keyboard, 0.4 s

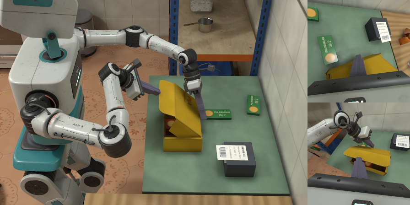R -4 1024 1246, 64 66 40, 26 31 -92, 0. L 193 1158 1241, 26 85 -46, -16 -43 -89, 0. Base. Camera 2083, -1 66 76, 100 1 0

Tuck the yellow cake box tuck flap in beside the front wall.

R> a2 f46 s1 q1 l2 L> a1 f4
